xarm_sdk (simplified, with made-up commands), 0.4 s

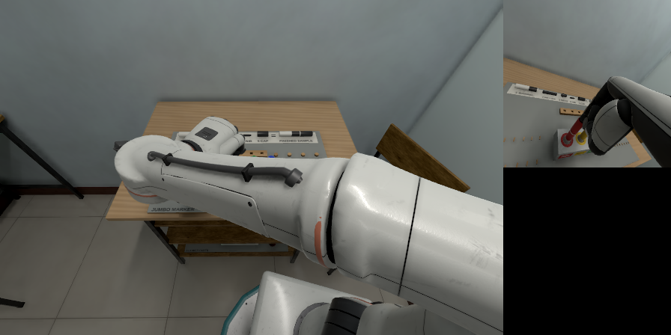R 388 373 984, 34 4 -94, 92 -22 32, 0, tips 30 63 114, 24 68 177, 8 62 106, -14 57 94, -32 55 85. Camera 14 177 1435, 61 16 -77, 26 -97 0
arm.set_servo_cartesian([387.7, 373.2, 983.8, 161.1, -6.5, 78.6])
arm.set_gripper_position(0)
arm.move_thumb(30.0, 62.8, 113.8)
arm.move_index(24.3, 68.3, 176.9)
arm.move_middle(8.3, 62.2, 105.6)
arm.move_ring(-13.9, 56.6, 93.6)
arm.move_little(-31.8, 55.0, 84.8)

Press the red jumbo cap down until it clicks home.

arm.set_servo_cartesian([386.9, 373.1, 967.3, 161.1, -6.4, 78.6])
arm.move_thumb(30.2, 62.8, 114.1)
arm.move_index(23.8, 68.2, 177.4)
arm.move_middle(8.3, 62.2, 105.4)
arm.move_ring(-13.9, 56.6, 93.5)
arm.move_little(-31.8, 55.0, 84.7)
